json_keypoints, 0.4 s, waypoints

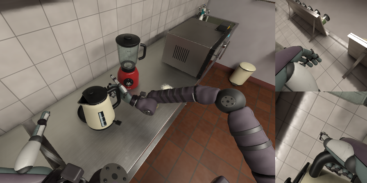R 769 99 230, 24 94 22, 97 -26 4, 0, tips 59 114 87, 21 40 82, 5 43 76, -12 42 73, -28 43 76. L 568 362 470, 100 -5 9, -2 -97 -25, 114, tips 15 24 137, 21 -109 141, 4 -109 141, -13 -110 136, -28 -111 118. Camera 316 217 733, 55 -40 -74, -54 -84 5
{"right": {"points": [739.8, -14.2, 203.6, 759.0, 101.7, 230.1, 778.3, 96.6, 230.9], "thumb": [59.0, 113.9, 86.6], "index": [20.9, 40.4, 82.4], "middle": [5.3, 43.0, 76.5], "ring": [-11.5, 41.9, 72.5], "little": [-28.3, 43.5, 76.1]}, "left": {"points": [449.0, 368.0, 459.8, 566.8, 297.5, 453.6, 569.9, 427.4, 487.3], "thumb": [15.0, 24.4, 137.4], "index": [21.1, -109.3, 140.6], "middle": [4.0, -109.3, 140.5], "ring": [-12.6, -110.0, 135.9], "little": [-28.0, -111.1, 118.1]}}

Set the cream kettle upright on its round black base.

{"right": {"points": [828.1, -0.1, 195.9, 848.5, 115.3, 223.6, 867.7, 110.0, 224.2], "thumb": [58.9, 113.9, 86.6], "index": [21.4, 42.4, 79.2], "middle": [5.3, 44.5, 75.7], "ring": [-11.5, 41.9, 72.9], "little": [-28.3, 43.5, 76.4]}, "left": {"points": [448.7, 367.3, 460.0, 566.5, 296.7, 453.9, 569.6, 426.5, 487.7]}}
